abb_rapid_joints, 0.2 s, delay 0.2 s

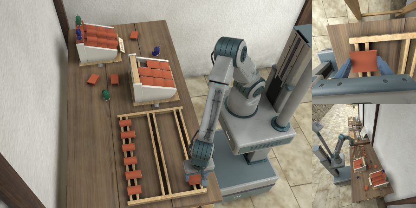R joints -21 30 29 108 -19 47 153, 409 331 37, -1 0 -100, 100 -5 -1, 65. Torso joints 410. Base. Camera 690 794 1169, -14 -60 -79, -97 23 1
MoveAbsJ [-20.5,29.9,29.2,107.9,-19.0,47.2,152.5], vmax, fine, tool0;
g_MoveTo 65.0;
Set_torso [409.9];
Set_base [0.0,0.0,0.0];

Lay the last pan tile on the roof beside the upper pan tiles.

MoveAbsJ [-13.1,21.6,30.2,112.5,-15.0,49.1,144.3], vmax, fine, tool0;
g_MoveTo 53.8;
Set_base [0.2,0.0,0.0];
